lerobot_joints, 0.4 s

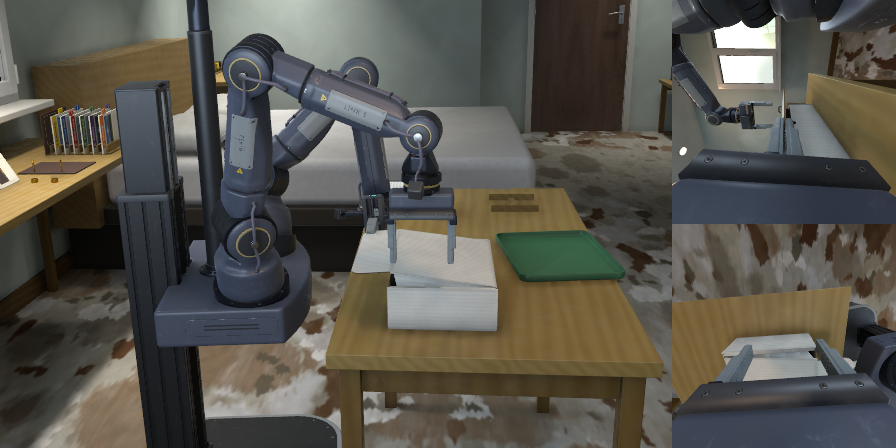R joints -22 9 -40 99 -14 68 -95, 396 -361 163, 0 0 -100, -99 12 0, 90. L joints -19 50 -23 126 86 88 -87, 318 -42 105, -13 -99 0, 8 -1 -100, 2. Torso joints 381. Base. Camera 256 -1703 643, -1 96 -30, 100 0 -4
{"right_j1.pos": -21.9, "right_j2.pos": 9.4, "right_j3.pos": -39.8, "right_j4.pos": 99.0, "right_j5.pos": -14.3, "right_j6.pos": 68.2, "right_j7.pos": -95.5, "right_grip.pos": 82, "left_j1.pos": -19.3, "left_j2.pos": 49.9, "left_j3.pos": -23.1, "left_j4.pos": 126.0, "left_j5.pos": 86.0, "left_j6.pos": 87.9, "left_j7.pos": -86.6, "left_grip.pos": 2, "t1.pos": 380.8, "forward.pos": 0.0, "left.pos": 0.0, "turn_left.pos": 0.0}

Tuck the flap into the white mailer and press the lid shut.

{"right_j1.pos": -22.5, "right_j2.pos": 8.3, "right_j3.pos": -39.7, "right_j4.pos": 99.1, "right_j5.pos": -14.9, "right_j6.pos": 68.6, "right_j7.pos": -94.8, "right_grip.pos": 82, "left_j1.pos": -19.7, "left_j2.pos": 48.5, "left_j3.pos": -23.1, "left_j4.pos": 126.3, "left_j5.pos": 86.2, "left_j6.pos": 87.6, "left_j7.pos": -86.1, "left_grip.pos": 0, "t1.pos": 380.9, "forward.pos": 0.0, "left.pos": 0.0, "turn_left.pos": 0.0}
